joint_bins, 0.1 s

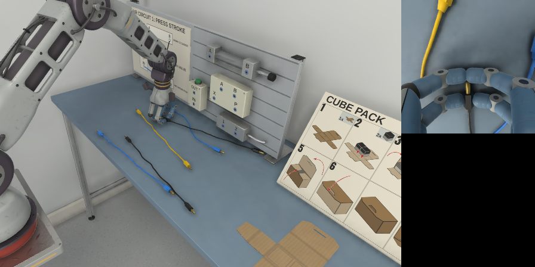R joints -16 47 86 4 46 -4, 919 189 -2, 0 5 -100, 95 31 2, 0, tips 18 -8 130, 18 5 130, -18 13 130, -18 -13 130. Torso joints 334. Base. Camera 333 -640 635, 57 59 -57, 74 -67 5

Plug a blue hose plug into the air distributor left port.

128 123 129 129 131 128 0 128 128 128 128 128 128 128 128 128 128 128 128 128 128 128 128
